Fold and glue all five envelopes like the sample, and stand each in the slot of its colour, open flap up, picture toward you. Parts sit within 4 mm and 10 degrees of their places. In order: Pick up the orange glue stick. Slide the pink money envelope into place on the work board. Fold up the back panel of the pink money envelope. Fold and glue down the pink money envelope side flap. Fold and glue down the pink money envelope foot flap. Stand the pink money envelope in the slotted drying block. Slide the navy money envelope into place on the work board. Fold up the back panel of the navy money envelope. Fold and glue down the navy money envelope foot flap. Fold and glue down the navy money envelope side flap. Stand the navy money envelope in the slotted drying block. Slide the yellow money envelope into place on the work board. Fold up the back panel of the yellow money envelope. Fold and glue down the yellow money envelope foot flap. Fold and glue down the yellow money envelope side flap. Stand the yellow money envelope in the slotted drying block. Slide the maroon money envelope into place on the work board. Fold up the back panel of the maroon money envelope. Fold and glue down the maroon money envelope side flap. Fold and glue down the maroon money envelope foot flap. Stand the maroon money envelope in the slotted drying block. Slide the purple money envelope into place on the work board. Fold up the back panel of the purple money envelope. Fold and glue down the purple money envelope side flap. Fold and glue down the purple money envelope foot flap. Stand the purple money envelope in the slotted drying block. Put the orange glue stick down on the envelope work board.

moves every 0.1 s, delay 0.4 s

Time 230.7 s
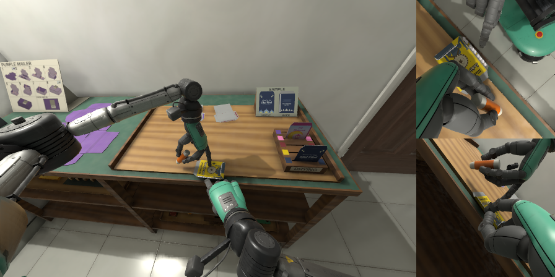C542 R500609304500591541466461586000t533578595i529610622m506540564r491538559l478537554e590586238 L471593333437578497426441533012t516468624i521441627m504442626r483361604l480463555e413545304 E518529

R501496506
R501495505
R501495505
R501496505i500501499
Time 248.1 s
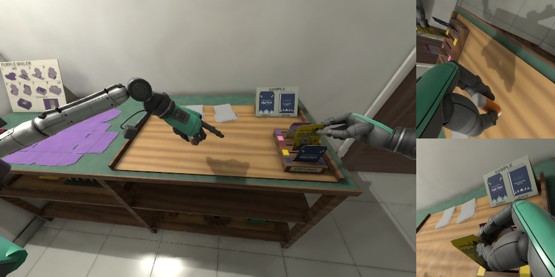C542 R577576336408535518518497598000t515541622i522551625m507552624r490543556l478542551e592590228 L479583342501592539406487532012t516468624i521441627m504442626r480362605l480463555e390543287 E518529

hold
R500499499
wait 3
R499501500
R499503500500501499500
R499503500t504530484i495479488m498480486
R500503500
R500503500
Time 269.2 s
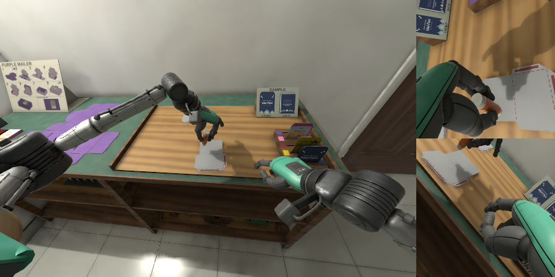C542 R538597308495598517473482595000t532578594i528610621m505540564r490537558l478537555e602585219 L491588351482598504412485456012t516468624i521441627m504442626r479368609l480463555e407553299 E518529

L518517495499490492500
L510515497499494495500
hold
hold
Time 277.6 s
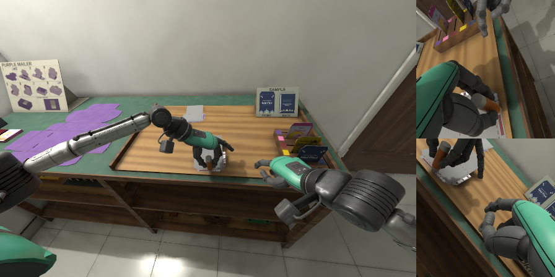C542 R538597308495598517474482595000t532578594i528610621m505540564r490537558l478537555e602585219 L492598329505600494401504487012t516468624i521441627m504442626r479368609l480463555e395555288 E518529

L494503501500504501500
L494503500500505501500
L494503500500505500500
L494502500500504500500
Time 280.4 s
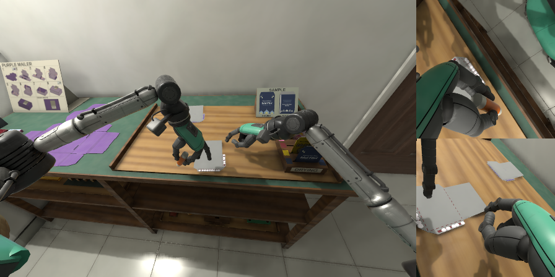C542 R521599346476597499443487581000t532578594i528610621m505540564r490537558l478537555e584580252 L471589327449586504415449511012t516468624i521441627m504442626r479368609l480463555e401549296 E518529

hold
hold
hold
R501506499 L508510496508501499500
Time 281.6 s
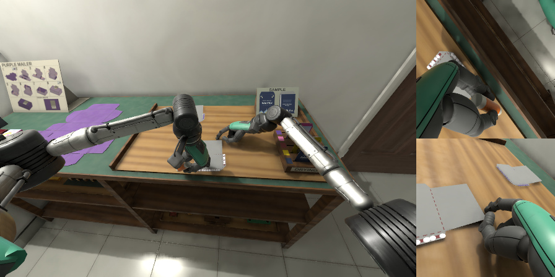C542 R515609359470595491433485572000t532578594i528610621m505540564r490537558l478537555e566571267 L472595325437575519423436499012t516468624i521441627m504442626r479370611l480463555e405550298 E518529

R499488492 Lr500495496
R499486489
R499484486
R499484483i502496501
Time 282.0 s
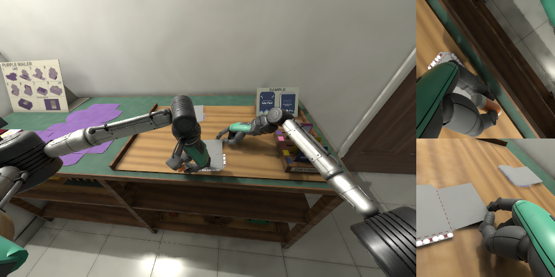C542 R515608357470595492433485573000t532578594i528611620m505540564r490537558l478537555e568574265 L472596325438576519422437499012t516468624i521441627m504442626r479370611l480463555e404550297 E518529

R499486480 L500504500
R499490477i501496501
R499493475i500499500e516508486
R499498474i499501500e516509484
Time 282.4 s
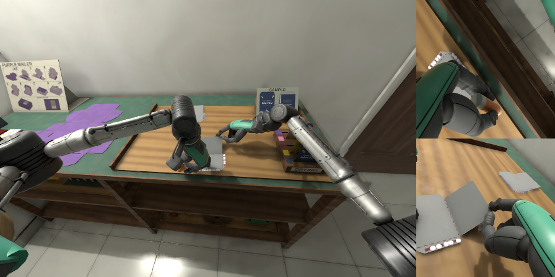C542 R514601352470595492433485573000t532578594i528612621m505540564r490537558l478537555e572575263 L472596325438576519422437498012t516468624i521441627m504442626r480370611l480463555e404550298 E518529

R498502475e513510483
R498505478499500501500
R499507482
R500508486
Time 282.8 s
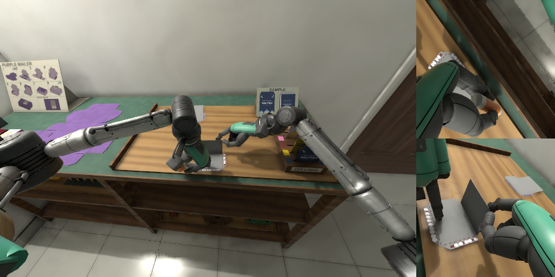C542 R514597342470595492433485573000t532578594i530608622m505540564r490537558l478537555e578578257 L472596325438576519422437498012t516468624i521441627m504442626r480370611l480463555e404550298 E518529

R500508489 L499503500
R500506494 L499496498
R500503498 L498489496
R500502499 L496482491
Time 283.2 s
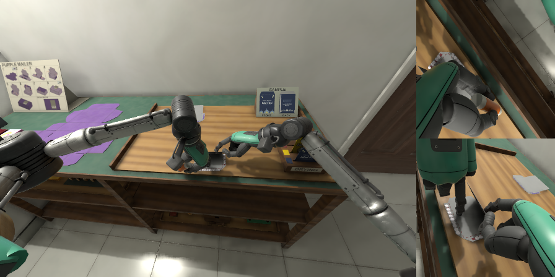C542 R513600333470595492433485573000t532578594i529610621m505540564r490537558l478537555e583583251 L472596325438576519422437498012t516468624i521441627m504442626r480370611l480463555e404550298 E518529

R500503497 L492480486
R499505496 L490482487
R499508495 L490487492
R500513496 L494494496
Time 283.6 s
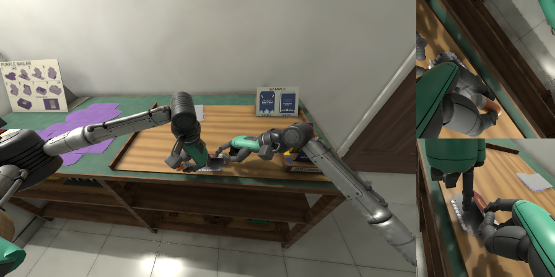C542 R513601330470595492433485573000t532578594i529610621m505540564r490537558l478537555e584584247 L471593323437575519423436499012t516468624i521441627m504442626r479365607l480463555e404549297 E518529

R500515497 L499498500498500500500
R500515498 L502500506494502501500
R501513499 L503501512490503501500
R501508500 L504502516488504501500
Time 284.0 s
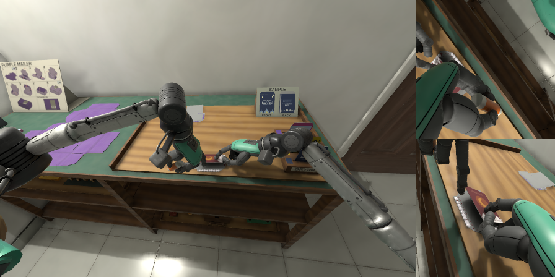C542 R513604328470595492433485573000t532578594i529610621m505540564r490537558l478537555e584585246 L468586319436575519424435499012t516468624i521441627m504442626r479365607l480463555e401547296 E518529

R500504498 L505502516487504501500
R500503491 L504502516487504501500
R501503483 L504502516487504501500e517499510
R501502478i499496501 L504501515487504502500e518495511
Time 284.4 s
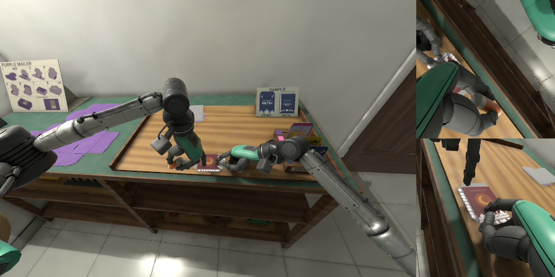C542 R513610328469595492433485573000t532578594i530611621m505540564r490537558l478537555e584587244 L468586322436576513425435508012t516468624i521441627m504442626r479365607l480463555e402547297 E518529

R501502478i499494502 L504502514489504501500e517493510
R500502485499499500500 L503508509493502501500e511498506
Ri499495502 L502514504e505503502
Ri499495502 L501516500e501505500
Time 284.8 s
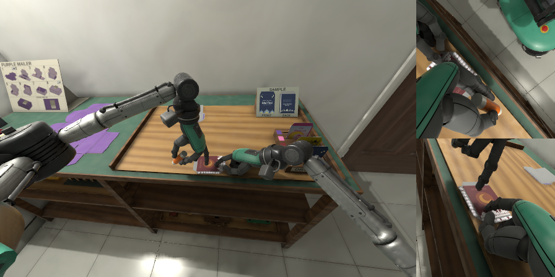C542 R513610323469595493433484573000t532578594i529614620m505540564r490537558l478537555e586588241 L470587328435576501427437525012t516468624i521441627m504442626r479365607l480463555e410548301 E518529

R500500500i499494503 L500513500
R499493500 L500508500
R497487499500501498500i499493503
R493487494504505496500i500496501 Lr498498498
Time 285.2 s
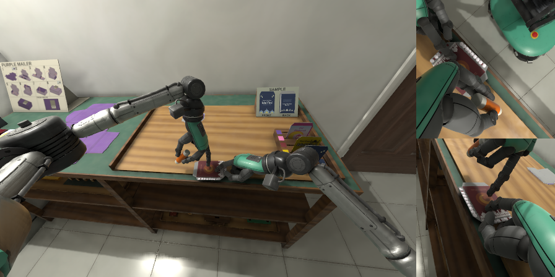C542 R513610319469595493433484573000t532578594i529613620m505540564r490537558l478537555e588589236 L471591331434575496428439533012t516468624i521441627m504442626r479365607l480463555e415547304 E518529

R489492487509510495500i500501499 Lr497497497
R487496483511512495500i501504499 Lr496497497
R486498482512512494500
R485501483512513494500 Lr496496497
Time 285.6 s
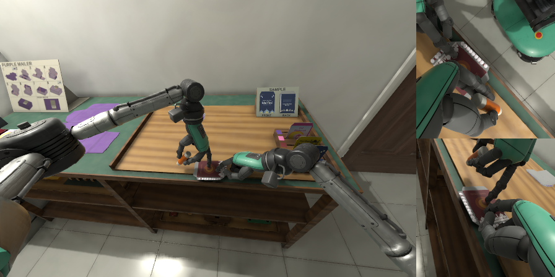C542 R513607318470595494434484573000t532578594i528607623m505540564r490537558l478537555e588589238 L472593331436577497426441532012t516468624i521441627m504442626r481367609l480463555e414548304 E518529

R486503484512513494500
R486504484512513494500
R486505484512513494500
R486505485512513494500
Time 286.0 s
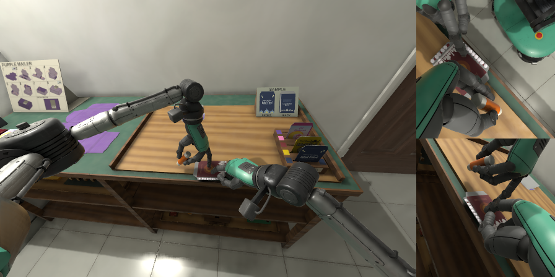C542 R508605312479597514446477581000t532578594i529610622m505540564r490537558l478537555e588592231 L472593331437577497426441532012t516468624i521441627m504442626r481367608l480463555e414548304 E518529

R488504486511512494500
R493502491507508496500
hold
R500501501
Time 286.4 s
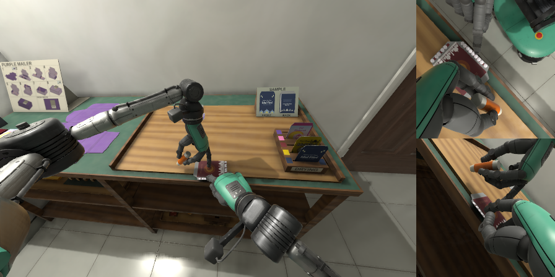C542 R502607306492594533460466585000t532578594i529610622m505540564r490537558l478537555e581599222 L472593331437577497426441532012t516468624i521441627m504442626r481366608l480463555e414548304 E518529

hold
R501501501
R503506502
R505511502e508497497
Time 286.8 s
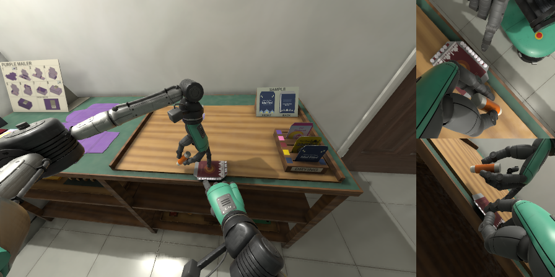C542 R500608303500591541466461586000t532578594i529610622m505540564r490537558l478537555e574603216 L472593331437577497426441532012t516468624i521441627m504442626r481366608l480463555e414548304 E518529

R504512502
R501510503
R500506505
R500502506
R501500507
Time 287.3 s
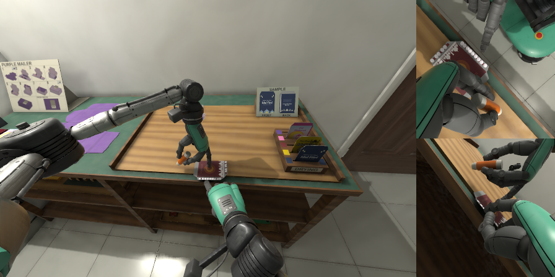C542 R501611303500591541466461586000t532578594i529610622m505540564r490537558l478537555e576603216 L472593331437577497426441532012t516468624i521441627m504442626r481366608l480463555e414548304 E518529

R501500507
R501498505
R500495503i500502499
R500494503i499502499
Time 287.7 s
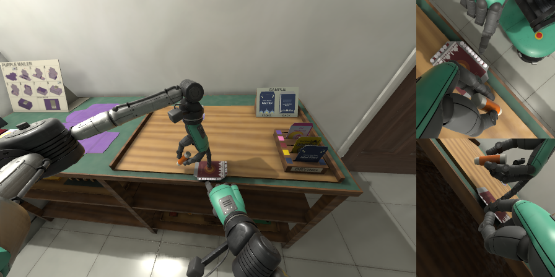C542 R501613305500591541466461586000t532578594i529610622m505540564r490537558l478537555e576602216 L472593332437577497426441532012t516468624i521441627m504442626r481366608l480463555e414548304 E518529

R500494504
R501495505i499502499
R501496506
R501497506
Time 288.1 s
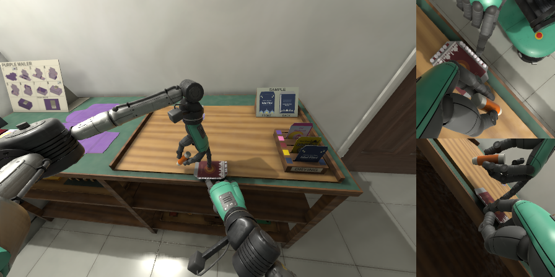C542 R501612306500591541466461586000t532578594i529609622m505540564r490537558l478537555e576602217 L472593332437577497426441532012t516468624i521441627m504442626r481366608l480463555e414548304 E518529

R500499506500500500500
R500500507i500499500
R501501507
R501503505
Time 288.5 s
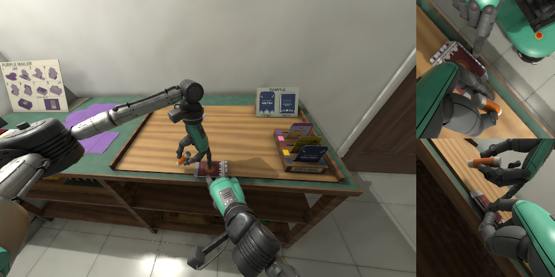C542 R501610308500591541466461586000t532578594i528610621m505540564r490537558l478537555e575602219 L472593332437577497426441532012t516468624i521441627m504442626r481365608l480463555e414548304 E518529

R500505503
R500506501
R500506501
hold
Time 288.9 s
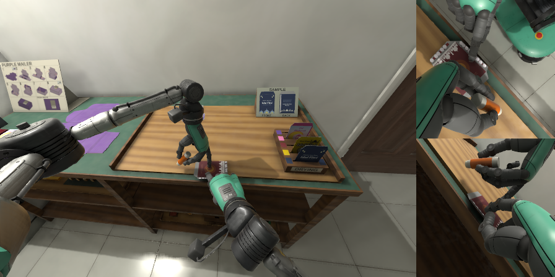C542 R501610311500591541466461586000t532578594i528610621m505540564r490537558l478537555e575602221 L472593332437577497426441532012t516468624i521441627m504442626r481365608l480463555e414548304 E518529

hold
hold
Ri501499501
hold
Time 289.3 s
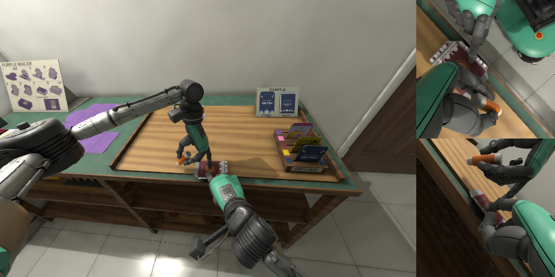C542 R501612311500591541466461586000t532578594i528610621m505540564r490537558l478537555e575602220 L472593332437577497426441532012t516468624i521441627m504442626r481365608l480463555e414548304 E518529

hold
hold
Ri501500500
R500502501
hold
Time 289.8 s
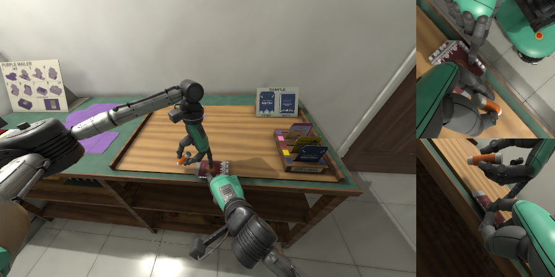C542 R501612311500591541466461586000t532578594i529610622m505540564r490537558l478537555e575602220 L472593331437578497426441532012t516468624i521441627m504442626r480362604l480463555e414548304 E518529

R500501501
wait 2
R499495501
R498489500i500500499
R500489494i500499500
R503494486
R502501483e507499490
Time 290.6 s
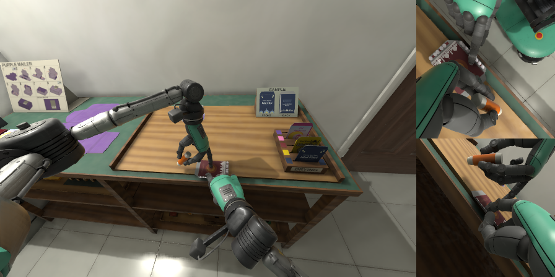C542 R501612312500591542466461586000t532578594i529611621m505540564r490537558l478537555e575602220 L472593331437578497426441532012t516468624i521441627m504442626r480362604l480463555e414548304 E518529

R500507486
R499512492
R499513498
R500511502
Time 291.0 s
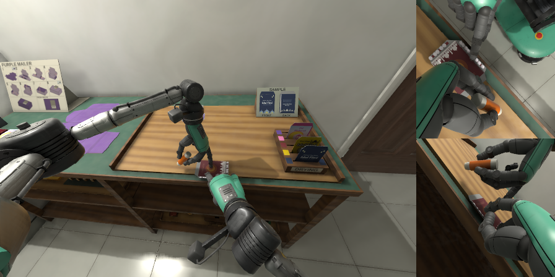C542 R501609308500591541466461586000t532578594i529610621m505540564r490537558l478537555e575602219 L472593331437578497426441533012t516468624i521441627m504442626r480361604l480463555e414548304 E518529

R501507503
R501503503
hold
hold
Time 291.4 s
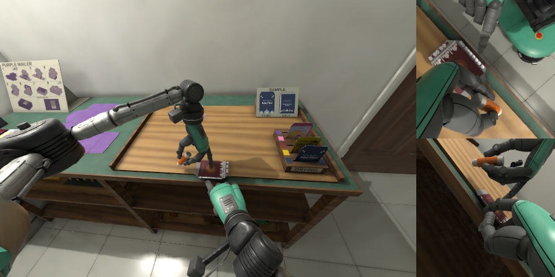C542 R501613305500591541466461586000t532578594i529610621m505540564r490537558l478537555e576602216 L472593331437577497426441532012t516468624i521441627m504442626r480361604l480463555e414548304 E518529

hold
R500500503
R500499505
R501497506
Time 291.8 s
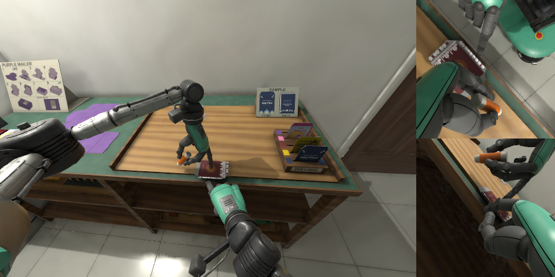C542 R501614305500591541466461586000t532578594i529610621m505540564r490537558l478537555e576602216 L472593331437577497426441533012t516468624i521441627m504442626r480361604l480463555e414548304 E518529

R501496505
R500495504
R500494504i499500500
R501494505
R501495506i499501500
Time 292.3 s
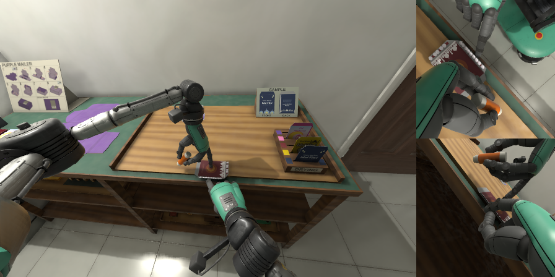C542 R502614307500591541466461586000t532578594i529610621m505540564r490537558l478537555e576602217 L472593331437577497426441532012t516468624i521441627m504442626r480361604l480463555e414548304 E518529

R501497507i499502499
R501498507i499503499
R501500507
R501502506
